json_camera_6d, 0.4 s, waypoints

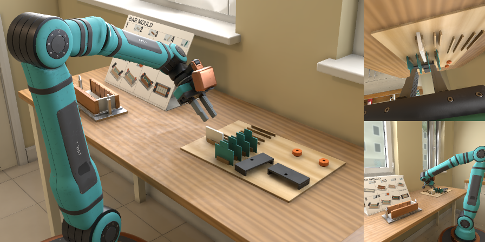R 84 -18 1598, 54 82 -20, 72 -32 62, 28. Camera 1561, -3 -90 -43
{"arm": {"position": [0.084, -0.018, 1.598], "rotation": [-0.439, 0.478, 0.761, 0.718, -0.322, 0.617], "gripper": 0.028}}

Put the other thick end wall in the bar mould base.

{"arm": {"position": [0.103, 0.030, 1.603], "rotation": [-0.425, 0.480, 0.768, 0.733, -0.315, 0.602], "gripper": 0.028}}
